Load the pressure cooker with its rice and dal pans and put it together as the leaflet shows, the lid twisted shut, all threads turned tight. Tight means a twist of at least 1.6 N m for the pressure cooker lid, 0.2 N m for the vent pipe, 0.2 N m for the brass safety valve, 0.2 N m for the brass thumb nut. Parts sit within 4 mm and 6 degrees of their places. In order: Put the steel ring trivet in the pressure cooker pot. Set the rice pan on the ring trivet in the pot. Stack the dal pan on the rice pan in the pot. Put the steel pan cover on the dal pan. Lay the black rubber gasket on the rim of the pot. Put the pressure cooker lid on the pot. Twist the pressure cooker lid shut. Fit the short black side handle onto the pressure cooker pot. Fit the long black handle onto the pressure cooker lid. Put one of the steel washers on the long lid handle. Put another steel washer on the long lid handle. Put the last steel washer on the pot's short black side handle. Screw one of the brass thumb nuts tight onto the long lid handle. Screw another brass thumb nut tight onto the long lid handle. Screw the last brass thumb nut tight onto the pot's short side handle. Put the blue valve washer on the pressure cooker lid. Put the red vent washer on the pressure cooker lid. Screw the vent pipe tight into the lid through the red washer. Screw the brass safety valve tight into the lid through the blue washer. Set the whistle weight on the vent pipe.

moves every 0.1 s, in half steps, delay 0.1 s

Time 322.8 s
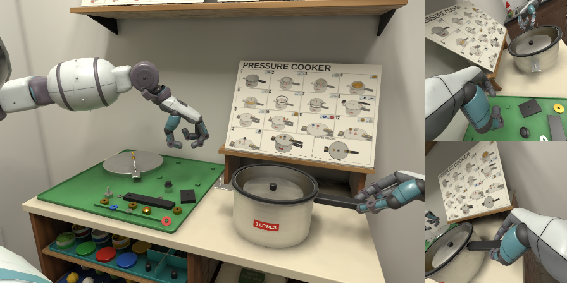C519 R589588396422557526533501594011t522537653i523581654m509555578e582575252 L475578467500600500402501479013t524465633i526420635m508445593e341540432

L410512574498508501500t500500499i500501500m500501500e450514484
L412510573498506501500
L413514571501506502500t500497500i500503499m500500499
L416518566t500498501i500499500m500499500
L421526561500504500500e468514488
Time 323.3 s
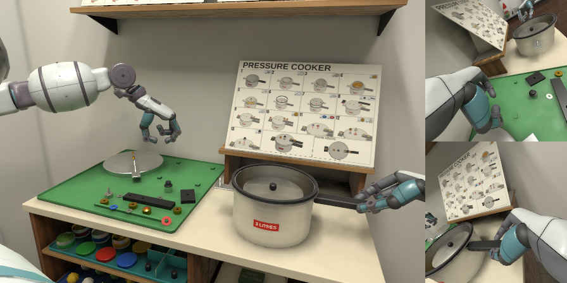C519 R589588396422557526533501594011t522537653i523581654m509555578e582575252 L452582485500600500401500485009t524463633i526422635m508446592e330545428

L424530556m500500501e467510486
L429536550501502502500e472512487
L436536546e476512488
L441544541e478516489
L442542540500500500500e481514491
